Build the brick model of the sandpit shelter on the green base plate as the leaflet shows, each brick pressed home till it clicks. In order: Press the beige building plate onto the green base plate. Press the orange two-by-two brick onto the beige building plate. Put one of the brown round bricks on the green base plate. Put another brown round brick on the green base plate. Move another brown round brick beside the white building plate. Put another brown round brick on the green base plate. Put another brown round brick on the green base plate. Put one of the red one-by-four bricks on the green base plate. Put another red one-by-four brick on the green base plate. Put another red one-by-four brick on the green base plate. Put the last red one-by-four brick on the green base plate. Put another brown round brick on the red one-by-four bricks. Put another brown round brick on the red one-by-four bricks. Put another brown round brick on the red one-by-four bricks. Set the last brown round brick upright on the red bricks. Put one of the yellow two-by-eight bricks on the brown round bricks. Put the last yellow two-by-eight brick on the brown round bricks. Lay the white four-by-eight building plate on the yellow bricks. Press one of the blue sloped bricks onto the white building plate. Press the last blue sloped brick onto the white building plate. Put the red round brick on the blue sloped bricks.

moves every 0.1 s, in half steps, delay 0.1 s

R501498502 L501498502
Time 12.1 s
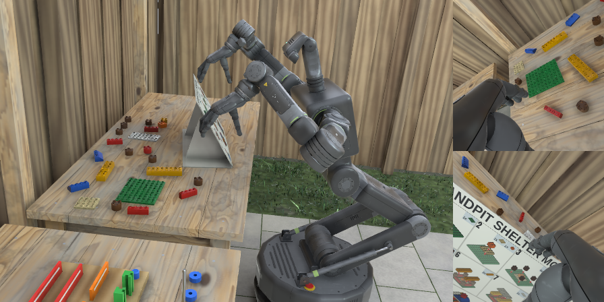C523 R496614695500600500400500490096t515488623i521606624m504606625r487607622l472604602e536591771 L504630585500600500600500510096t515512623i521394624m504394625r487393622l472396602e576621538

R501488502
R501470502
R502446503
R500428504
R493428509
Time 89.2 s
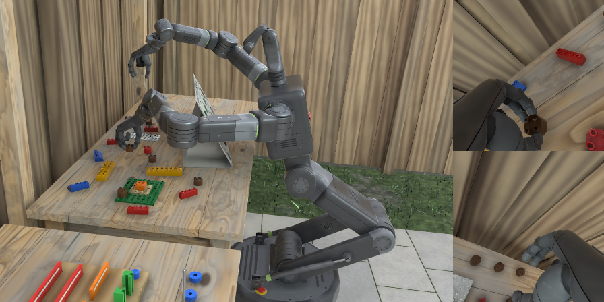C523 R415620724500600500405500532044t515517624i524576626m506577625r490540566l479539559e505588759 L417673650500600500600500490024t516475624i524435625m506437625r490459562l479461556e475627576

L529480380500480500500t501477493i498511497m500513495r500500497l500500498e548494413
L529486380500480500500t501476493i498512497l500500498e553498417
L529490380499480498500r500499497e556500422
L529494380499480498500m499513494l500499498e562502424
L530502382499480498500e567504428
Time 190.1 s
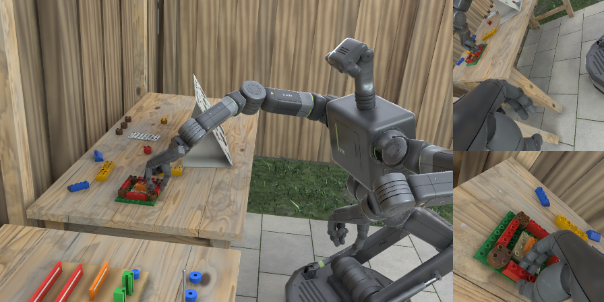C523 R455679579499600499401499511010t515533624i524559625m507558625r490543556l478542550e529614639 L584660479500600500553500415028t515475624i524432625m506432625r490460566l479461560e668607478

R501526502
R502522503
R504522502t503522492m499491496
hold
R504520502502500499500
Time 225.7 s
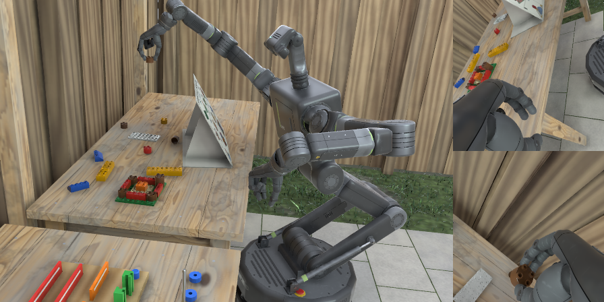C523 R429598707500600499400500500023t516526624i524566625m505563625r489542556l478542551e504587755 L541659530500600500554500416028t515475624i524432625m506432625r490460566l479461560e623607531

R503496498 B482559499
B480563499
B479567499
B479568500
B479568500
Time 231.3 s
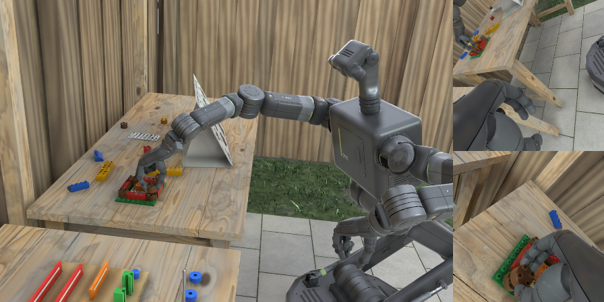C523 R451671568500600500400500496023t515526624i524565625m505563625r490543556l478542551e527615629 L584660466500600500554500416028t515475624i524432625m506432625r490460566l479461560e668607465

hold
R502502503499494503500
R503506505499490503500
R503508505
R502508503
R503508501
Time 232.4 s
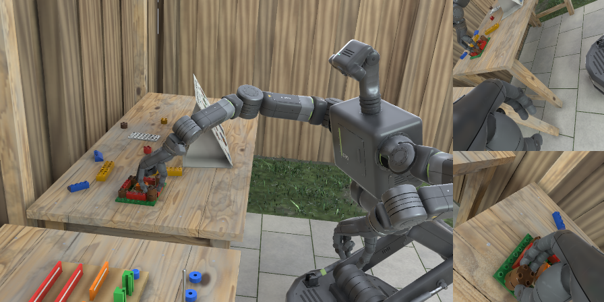C523 R451674568498600499400498492023t515526624i524565625m505563625r490543556l478542551e527617632 L585660466500600500554500416028t515475624i524432625m506432625r490460566l479461560e668607465

R501522502
R502520503t501525493m500490497
hold
hold
R502510503t501513497i499494498m500495498
R502502503t501500500i500501500m500500499
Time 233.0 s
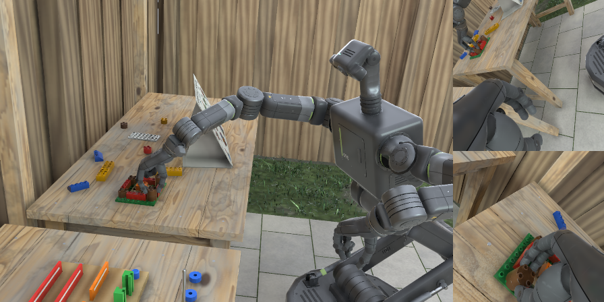C523 R451675568498600499400498492023t515525624i523564625m505562625r490543556l478542551e527618632 L585660466500600500554500416028t515475624i524432625m506432625r490460566l479461560e668607464

R502500503t500499500m500501500
R504496502t500499500i500502500m500502500
R504484502t500499499i500503500m500502500
R504470502t500498500i500503500m500503500
R502446503t500493500i500508500m500511500r500498503l500499503
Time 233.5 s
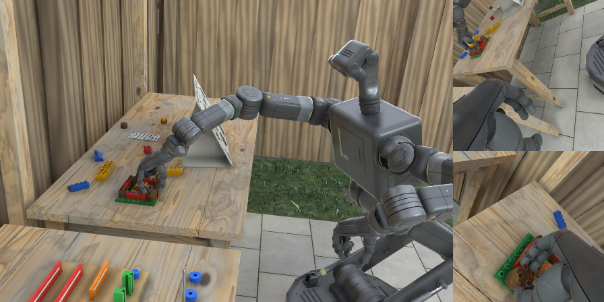C523 R451675568499600499400499492029t515522624i524567625m505565625r490543556l478542551e527617632 L584660466500600500554500416028t515475624i524432625m506432625r490460566l479461560e668607465

R502428503t500494500r501497504e506466494
R505406504t500497500i500506500m501507500r500500505l501498506e508456493
R508394505r500500504l501499504e511448491
R510386506r500500502l500500503
R511386507m500501500r500500502l500500502
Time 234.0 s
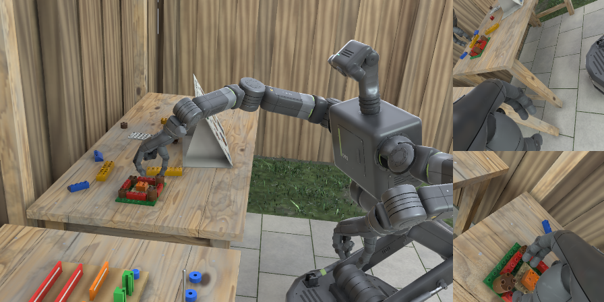C523 R452657568499600499400499492044t515517624i524576625m506576625r490541562l478539556e528608632 L584660466500600500554500416028t515475624i524432625m506432625r490460566l479461560e668607465

R517388509r500500502l501499502
R521388511r500500502l501500502
R525390515r500500502l501500501e520448495 Le499504498
R529390518l500500501
R538394521r500499501
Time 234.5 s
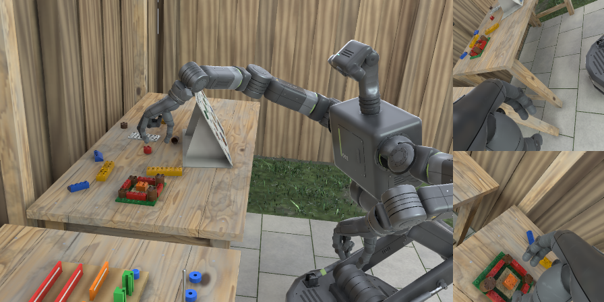C523 R456630570499600499400499492044t515517624i524576625m506577625r490541565l479539559e532596632 L584660466500600500554500416028t515475624i524432625m506432625r490460566l479461560e668607465

R546398526r500499501
R556406532501500497500
R564418534e523454540
R567440535e521456548
R559462533
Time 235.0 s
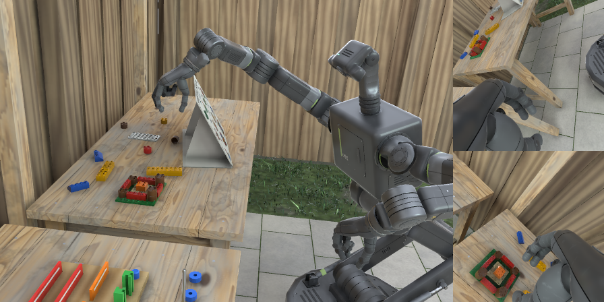C523 R467607576500600499400500492044t515517624i524576625m506577625r490540566l479539560e537584639 L584660466500600500554500416028t515475624i524432625m506432625r490460566l479461560e668607465

R537482522
hold
hold
hold
R503498501
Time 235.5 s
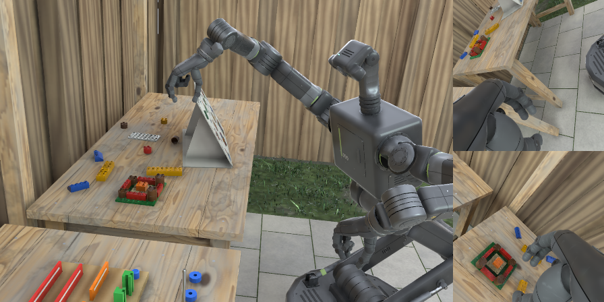C523 R475602580500600500400500492044t515517624i524576625m506577625r490540566l479539560e540580646 L584660466500600500554500416028t515475624i524432625m506432625r490460566l479461560e668607465

hold
hold
hold
R502500503
hold
hold
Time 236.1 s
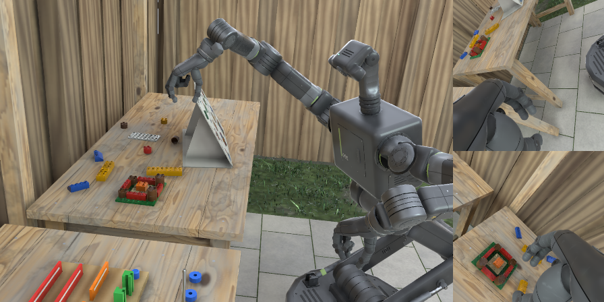C523 R475602579500600500400500492044t515517624i524576625m506577625r490540566l479539560e540580646 L584660466500600500554500416028t515475624i524432625m506432625r490460566l479461560e668607465

hold
hold
B500496500
B501488500
B502478500
B503469500
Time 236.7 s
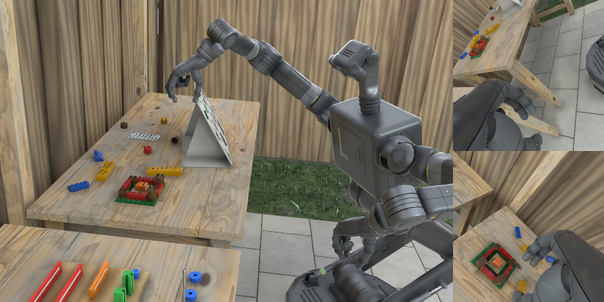C523 R475602580500600500400500492044t515517624i524576625m506577625r490540566l479539560e539580648 L584660467500600500554501416028t515475624i524432625m506432625r490460566l479461560e667607466

B504462500
B505454500
B505448500
B505441500
B506435500
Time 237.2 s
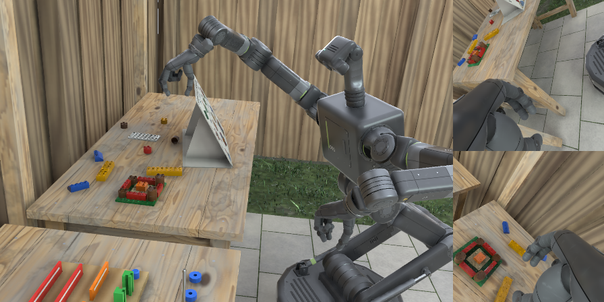C523 R466602600500600500400500492044t515517624i524576625m506577625r490540566l479539560e531580666 L576660486500600500554500416028t515475624i524432625m506432625r490460566l479461560e659607485

B506431499
B506429499
B507427500
B507426500
B507426500
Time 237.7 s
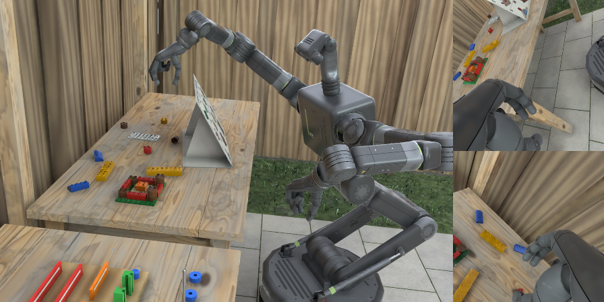C523 R453602633500600500400500492044t515517624i524576625m506577625r490540566l479539560e518580699 L562660519500600500553500416028t515475624i524432625m506432625r490460566l479461560e646607518

B507427499
B507429500
B506432500
B506437500
B505442499
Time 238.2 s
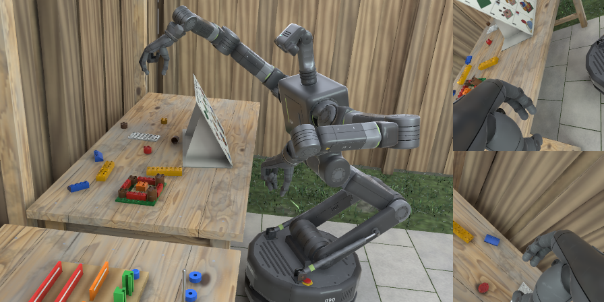C523 R439602667500600500400500492044t515517624i524576625m506577625r490540566l479539560e504580733 L548660553500600500553500415028t515475624i524432625m506432625r490460566l479461560e632607552

B505448500
B504456500
B504463500
B503471500
B502480500
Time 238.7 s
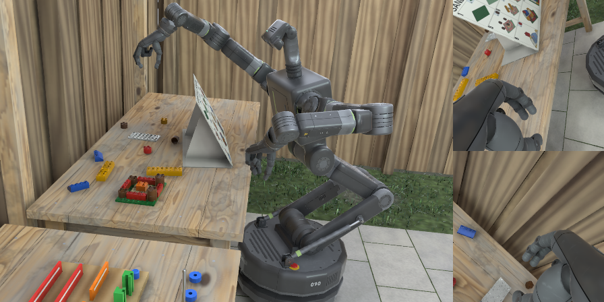C523 R429602691500600500400500492044t515517624i524576625m506577625r490540566l479539560e494580757 L538659577500600500553500415028t515475624i524432625m506432625r490460566l479461560e622607575

B501489500
hold
hold
hold
hold
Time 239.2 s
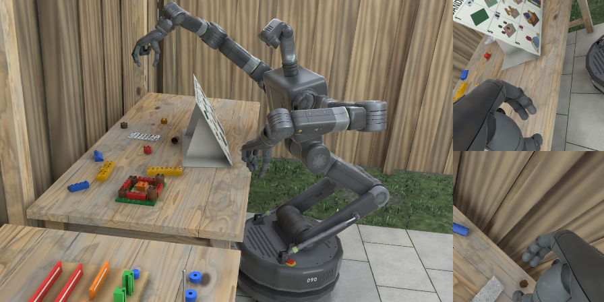C523 R427602696500600500400500492044t515517624i524576625m506577625r490540566l479539560e492580762 L536660582500600500553500415028t515475624i524432625m506432625r490460566l479461560e620607580

hold
hold
hold
hold
R490492515500496500500t500497500i500504500m500503500
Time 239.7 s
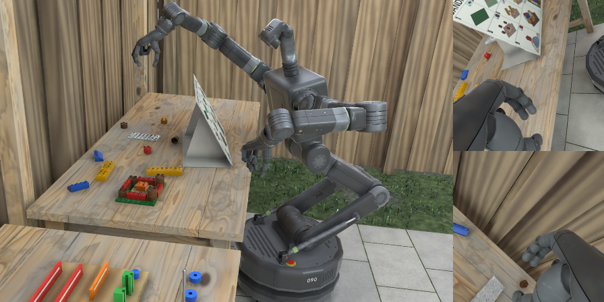C523 R427602696500600500400500492044t515517624i524576625m506577625r490540566l479539560e492580762 L536660582500600500553500415028t515475624i524432625m506432625r490460566l479461560e620607580

R477486532500492500500t500494500i500506500m500506500
R458494555500486500500
R448512568500482500500
R438534579500478500500
R436548580498478501500
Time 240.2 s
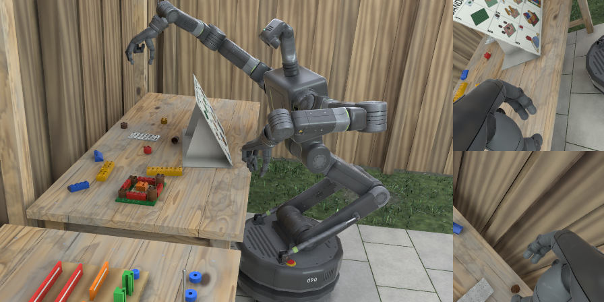C523 R418603706500600500402500482056t515511624i524582625m506582625r490540566l479539560e490583766 L536660582500600500553500415028t515475624i524432625m506432625r490460566l479461560e620607580

R439560578498478501500e481546551
R443570573500480500500e486542543
R450580565500482500500e486546539
R453590558500484500500
R459596552499486503500
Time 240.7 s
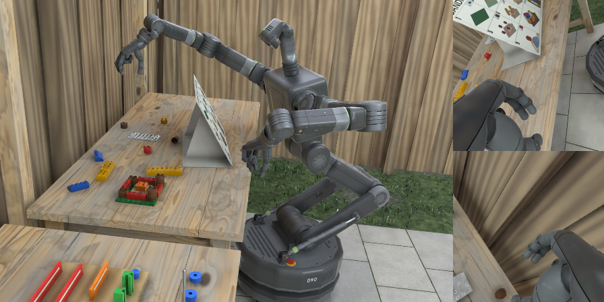C523 R404619723501600500406500466056t515511624i524582625m506582625r490540566l479539560e486593778 L536660582500600500553500415028t515475624i524432625m506432625r490460566l479461560e620607580

R465600546501488502500
R471606538500490500500
R478608529500490500500
R482612525e493554520
R486612520498494501500e493548516
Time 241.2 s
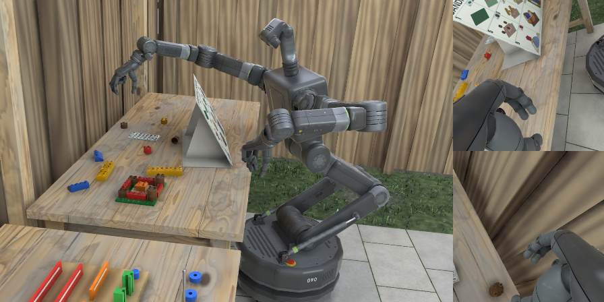C523 R396645732500600500410500457056t515511624i524582625m506582625r490540566l479539560e483608785 L536660582500600500553500415028t515475624i524432625m506432625r490460566l479461560e620607580

R492604514
R496594509
R499574505
R500554504
R501528502
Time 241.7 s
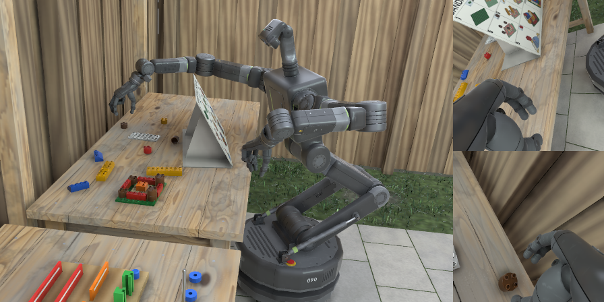C523 R394668735500600500411500455056t515511624i524582625m506582625r490540566l479539560e482619789 L536660582500600500553500415028t515475624i524432625m506432625r490460566l479461560e620607580

hold
hold
hold
R501518502t500506500i500495500m500495500
R501538502502498499500
R501550502t500506500i500495500m500495500
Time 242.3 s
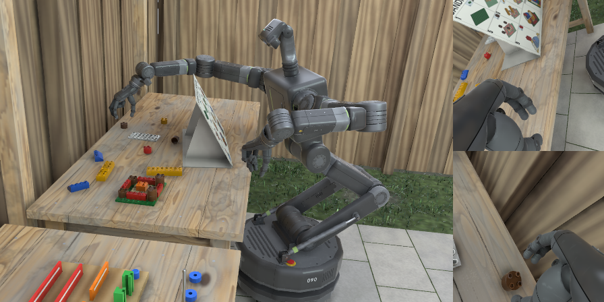C523 R394671735500600499411500455054t515512624i524581625m506581625r490540566l479539560e482621789 L536660582500600500553500415028t515475624i524432625m506432625r490460566l479461560e620607580

R501540502t500504500i500496500m500495500
R501526502t500504500i500496500m500495500
R502514503i500496500m500495500
R501504502t500503500i500496500m500495500
Rt500503500i500496500m500495500
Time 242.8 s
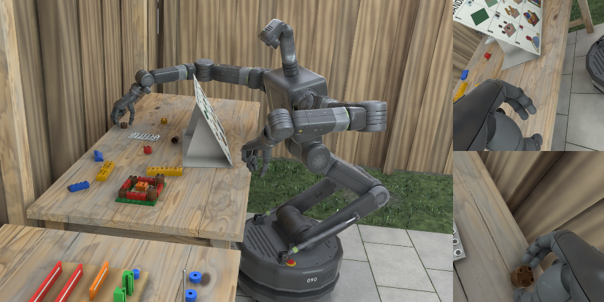C523 R394680735501600500411501454038t515520624i524573625m506573625r490540566l479539560e481625788 L536660582500600500553500415028t515475624i524432625m506432625r490460566l479461560e620607580

Rt500504500i500497500m500495500
Rt500504500i500496500m500495500
Rt500504500m500495500
Rt500499500i500497500m501500500
Ri500497501m500501500
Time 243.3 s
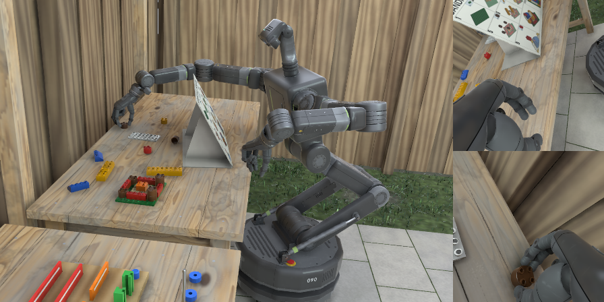C523 R394681735500600500411501454028t515524624i524568625m506566626r490540566l479539560e481626788 L536660582500600500553500415028t515475624i524432625m506432625r490460566l479461560e620607580

R501494502i500496501
R503478501i500495500e502484499
R503456501498502501500t501506499i500498499m500497499
R504428502t501515497i499496498m500493498r500500497l500500498
R507410503500506500500t501516497i499495498m500493498l501500497
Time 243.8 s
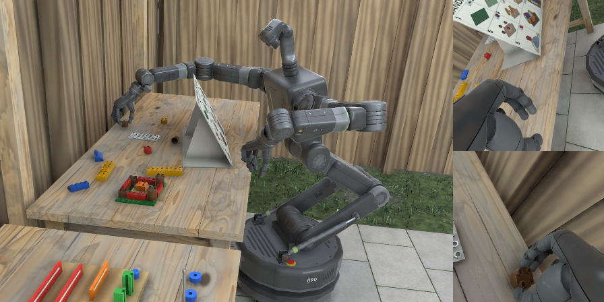C523 R394677735500600500411500455028t515522624i524564626m506566625r490540566l479539560e482623788 L536660582500600500553500415028t515475624i524432625m506432625r490460566l479461560e620607580

R510394501500512500500i499492498m500494498r500500497
R515386498500518500500t501516496i499491497m500493497r500500497l501501497e508442498
R522388498500526500500r500500497e511436498
R528392497500532500500r500500497l500500498
R533408497500538500500t502516496r500500497l500500498
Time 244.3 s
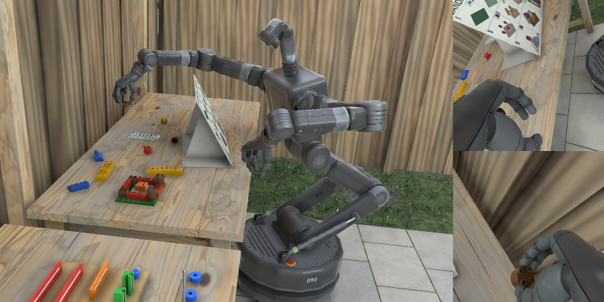C523 R397653734500600500406500465024t515525624i524564625m507565625r490540561l479540555e483611789 L536660582500600500553500415028t515475624i524432625m506432625r490460566l479461560e620607580

R533422497500540500500t502518495i498491497m499492497l500500498
R531438498502540499500t503521494i498490497m499491496r500501498l500501498
R531446498500540500500t503523493i498489497m499490496r500501498l500501498
R531454498500540500500
R534460498500540500500t502515496i499491498m500493498r499501499l500501499e507462480
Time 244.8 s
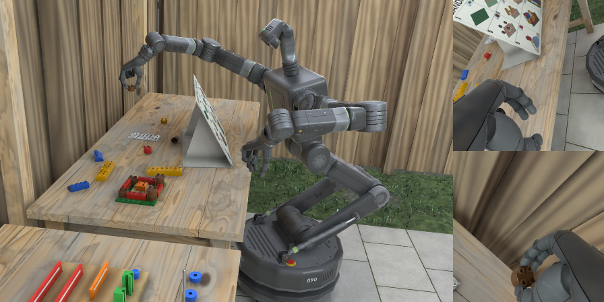C523 R404635733500600500400500497024t515526624i524565625m506565625r490541558l478541552e486600788 L536660582500600500553500415028t515475624i524432625m506432625r490460566l479461560e620607580

R533466497500540500500l500501499
R533470497500540500500t501515496r500502499
R533476497499540498500
R533478497501540497500
R534482498500540500500
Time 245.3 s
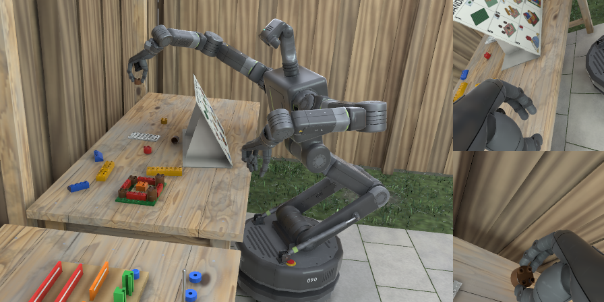C523 R412627732499600500405500531024t515525624i524565626m506565625r490543556l478542551e488593784 L536660582500600500553500415028t515475624i524432625m506432625r490460566l479461560e620607580

R533484497500540500500t502516496i498491497m500492497
R532488499500538500500t501515496m500493497
R531490498501538497500e502482468
R528492500500534500500
R522494498500528500500
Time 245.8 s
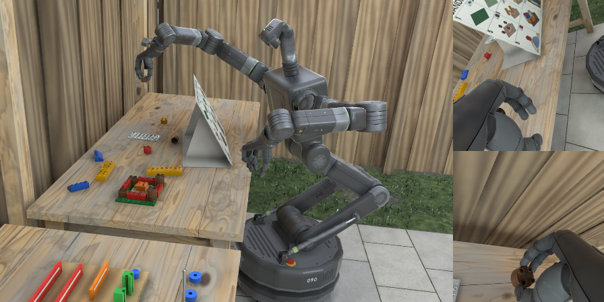C523 R419624731500600500420500560024t515525624i524565625m506565625r490543556l478542551e488589778 L536660582500600500553500415028t515475624i524432625m506432625r490460566l479461560e620607580

R514498501500516500500
hold
hold
hold
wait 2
B500503500
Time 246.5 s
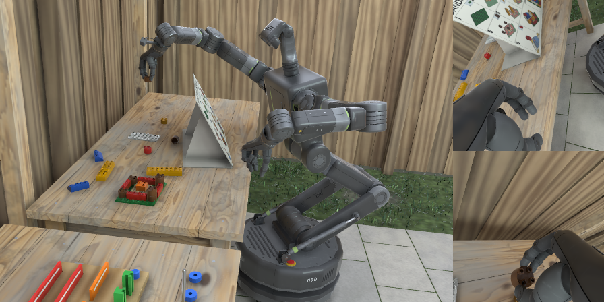C523 R422624731500600500428500570024t515525624i524565625m506565625r490543556l478542551e488587776 L536660582500600500553500415028t515475624i524432625m506432625r490460566l479461560e620607580

B501509500
B502516500
B503523500
B503530500
B504536500
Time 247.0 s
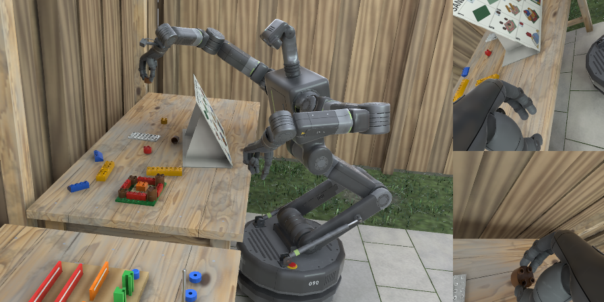C523 R423624724500600500428500570024t515525624i524565625m506565625r490543556l478542551e489587770 L537659575500600500553500415028t515475624i524432625m506432625r490460566l479461560e621607575

B505541500
B505546500
B505552500
B506557500
B507561500
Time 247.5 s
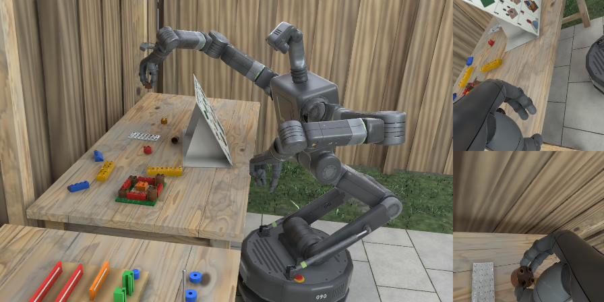C523 R428624701500600500428500570024t515525624i524565625m506565625r490543556l478542551e494587749 L542659552500600500553500415028t515475624i524432625m506432625r490460566l479461560e625607553

B507565500
B508568500
B508569500
B508571500
B508573500
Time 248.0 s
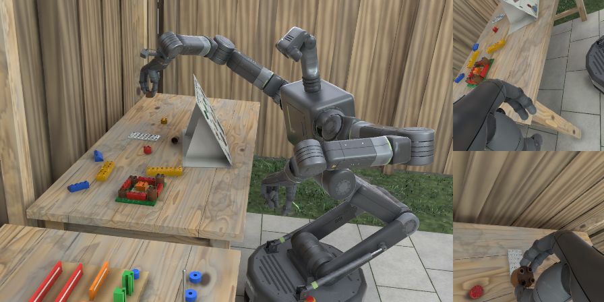C523 R434624667500600500428500570024t515525624i524565625m506565625r490543556l478542551e500587716 L548660519500600500553500415028t515475624i524432625m506432625r490460566l479461560e631607521

B508573500
B508573500
B508572500
B508571500
B507568500
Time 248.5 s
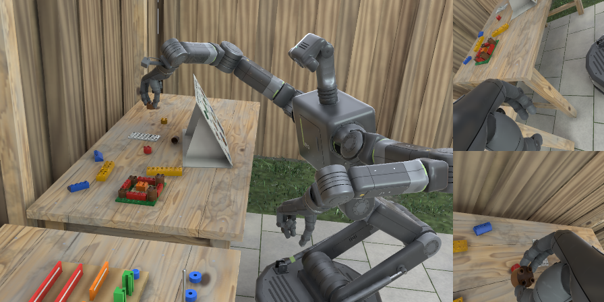C523 R441624631500600500428500570024t515525624i524565625m506565625r490543556l478542551e507587679 L555660482500600500553500415028t515475624i524432625m506432625r490460566l479461560e638607484

B507567500
B507562500
B507558500
B506554500
B505549500
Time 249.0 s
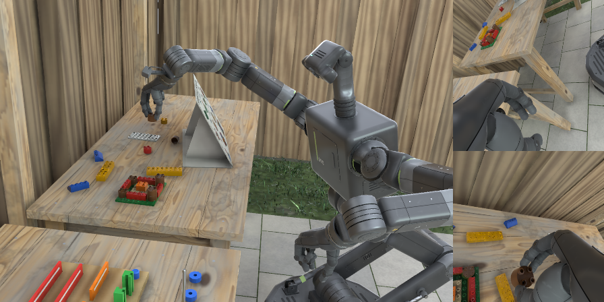C523 R447624599500600500428500570024t515525624i524565625m506565625r490543556l478542551e513587647 L561660450500600500553500415028t515475624i524432625m506432625r490460566l479461560e644607451

B505544500
B504538500
B504532500
B503525500
B502519500
